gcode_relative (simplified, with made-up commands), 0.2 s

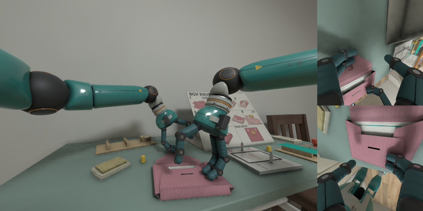R 461 -27 48, -22 41 -89, 30 -84 -46, 68, tips 0 -42 142, 12 44 144, -12 43 144. L 645 -10 41, 9 -56 -83, 19 -81 56, 65, tips 0 42 141, 12 -36 142, -12 -44 143. Base. Head 9 0. Camera 186 14 191, 99 15 0, 15 -99 0

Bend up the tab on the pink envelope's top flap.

T1 G91 G1 X-4.7 Y-0.6 Z-1.5 A-5.4 B-2.0 C5.7 S72.1
T1 M100 (index) 0.0 -1.2 0.3
T1 M100 (middle) 0.0 -1.2 -0.6
T2 G91 G1 X3.4 Y4.1 Z5.3 A0.1 B-0.1 C0.4 S65.5
T2 M100 (index) 0.0 -3.8 0.0
T2 M100 (middle) 0.0 3.1 -0.9
